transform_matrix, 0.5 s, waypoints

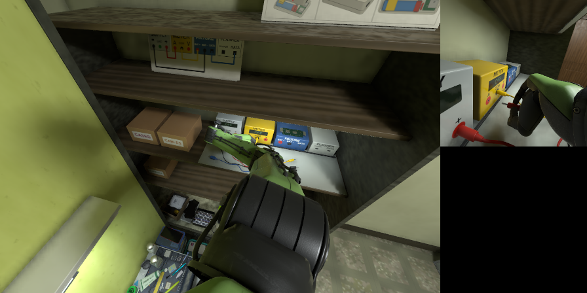R 245 -686 984, -17 -53 -83, -92 -21 32, 0, tips 17 36 106, 18 58 108, 6 45 64, -10 43 57. Base. Head -63 45. Camera 87 -72 1590, 33 -63 -71, -89 -46 0
matrix: 0.346 -0.923 -0.168 0.245 -0.822 -0.212 -0.529 -0.686 0.452 0.322 -0.832 0.984; gripper: 0.000; thumb: 0.017 0.036 0.106; index: 0.018 0.058 0.108; middle: 0.006 0.045 0.064; ring: -0.010 0.043 0.057
base: 0.000 0.000 0.000
head: -1.093 0.787

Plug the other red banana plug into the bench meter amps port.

matrix: 0.244 -0.958 -0.152 0.252 -0.864 -0.143 -0.483 -0.711 0.441 0.250 -0.862 0.978; thumb: 0.017 0.040 0.104; index: 0.019 0.054 0.106; ring: -0.010 0.043 0.056
head: -1.091 0.786
